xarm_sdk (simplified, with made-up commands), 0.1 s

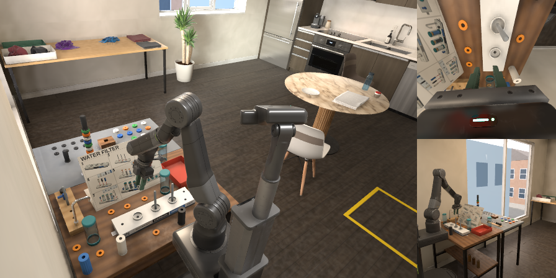R 425 169 203, -4 26 -97, -99 -14 0, 30. Base. Camera -510 481 1141, 66 -50 -56, -55 -83 8
arm.set_servo_cartesian([424.9, 168.8, 203.3, 179.9, 15.1, -82.1])
arm.set_gripper_position(231)
base.move(0.0, 0.0, 0.0)

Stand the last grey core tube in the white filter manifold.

arm.set_servo_cartesian([468.3, 233.7, 209.7, 179.9, 15.0, -89.1])
arm.set_gripper_position(254)
